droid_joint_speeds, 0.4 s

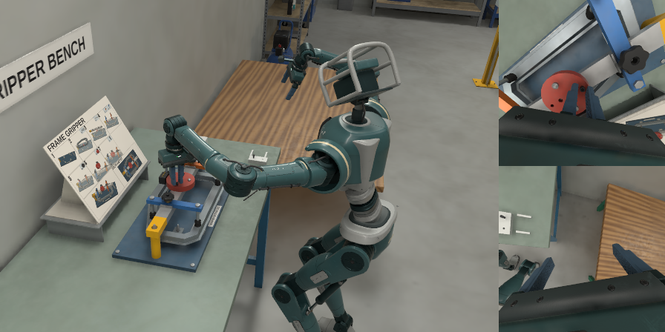R joints 129 66 -103 105 -86 90 -4, 477 -340 254, 40 -4 -92, 61 -73 30, 110. L joints 107 64 -94 79 -85 104 168, 481 444 168, -1 1 -100, 46 89 1, 15. Torso joints 336. Base. Camera -434 1545 1086, 43 -74 -51, -85 -52 5

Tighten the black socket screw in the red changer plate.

[0.00, 0.00, 0.00, 0.00, 0.00, 0.00, 0.00, 0.00, 0.00, 0.00, 0.00, 0.00, 0.00, 0.00, 0.01, 1.00, 0.000, 0.000, 0.000, 0.000]
